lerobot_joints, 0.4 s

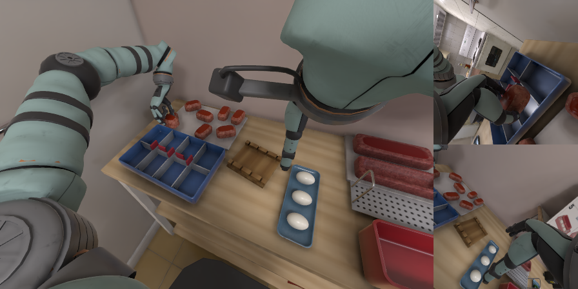R joints 142 45 -83 121 -113 101 -105, 342 23 302, 0 0 -100, 100 0 0, 81, tips 13 -10 103, 18 89 104, 3 90 105. L joints 96 68 -105 55 -110 148 -65, 479 421 114, -1 -28 -96, 100 -3 0, 21, tips 13 -15 104, 13 -62 105, 5 -37 55. Torso joints 238. Base. Head 26 41. Camera 138 39 491, 58 33 -74, 43 -90 -6
{"right_j1.pos": 141.7, "right_j2.pos": 44.5, "right_j3.pos": -83.0, "right_j4.pos": 121.0, "right_j5.pos": -112.5, "right_j6.pos": 100.6, "right_j7.pos": -104.5, "right_grip.pos": 100, "right_thumb_x.pos": 12.6, "right_thumb_y.pos": -10.3, "right_thumb_z.pos": 103.3, "right_index_x.pos": 17.8, "right_index_y.pos": 89.0, "right_index_z.pos": 104.3, "right_middle_x.pos": 3.4, "right_middle_y.pos": 89.6, "right_middle_z.pos": 105.3, "left_j1.pos": 96.2, "left_j2.pos": 67.8, "left_j3.pos": -105.4, "left_j4.pos": 55.1, "left_j5.pos": -109.8, "left_j6.pos": 147.7, "left_j7.pos": -65.0, "left_grip.pos": 26, "left_thumb_x.pos": 12.5, "left_thumb_y.pos": -15.5, "left_thumb_z.pos": 104.2, "left_index_x.pos": 12.9, "left_index_y.pos": -62.1, "left_index_z.pos": 104.8, "left_middle_x.pos": 5.1, "left_middle_y.pos": -36.6, "left_middle_z.pos": 54.9, "t1.pos": 237.5, "forward.pos": 0.0, "left.pos": 0.0, "turn_left.pos": 0.0, "pan.pos": 25.9, "tilt.pos": 41.0}

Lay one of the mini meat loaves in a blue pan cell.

{"right_j1.pos": 141.6, "right_j2.pos": 44.6, "right_j3.pos": -83.0, "right_j4.pos": 121.0, "right_j5.pos": -112.5, "right_j6.pos": 100.6, "right_j7.pos": -104.5, "right_grip.pos": 100, "right_thumb_x.pos": 12.6, "right_thumb_y.pos": -10.3, "right_thumb_z.pos": 103.3, "right_index_x.pos": 17.8, "right_index_y.pos": 89.0, "right_index_z.pos": 104.3, "right_middle_x.pos": 3.4, "right_middle_y.pos": 89.6, "right_middle_z.pos": 105.3, "left_j1.pos": 103.1, "left_j2.pos": 75.1, "left_j3.pos": -112.3, "left_j4.pos": 75.7, "left_j5.pos": -118.4, "left_j6.pos": 140.5, "left_j7.pos": -78.2, "left_grip.pos": 8, "left_thumb_x.pos": 12.6, "left_thumb_y.pos": -21.0, "left_thumb_z.pos": 103.3, "left_index_x.pos": 13.5, "left_index_y.pos": -56.6, "left_index_z.pos": 104.0, "left_middle_x.pos": 5.1, "left_middle_y.pos": -36.6, "left_middle_z.pos": 55.6, "t1.pos": 237.6, "forward.pos": -0.1, "left.pos": 0.0, "turn_left.pos": 0.0, "pan.pos": 25.9, "tilt.pos": 40.9}
